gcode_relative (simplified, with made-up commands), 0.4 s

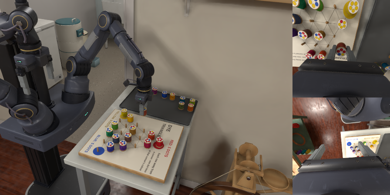R 220 -240 371, 0 0 -100, 0 100 0, 110. L 504 84 108, 0 1 -100, -1 100 1, 32. Base. Camera 813 -786 791, -27 79 -55, 94 35 4

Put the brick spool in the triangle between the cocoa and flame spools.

T1 G91 G1 X0.2 Y-0.3 Z-0.1
T2 G91 G1 X21.2 Y-84.2 Z-2.9 A-0.3 B-0.1 C-1.6 S24.2
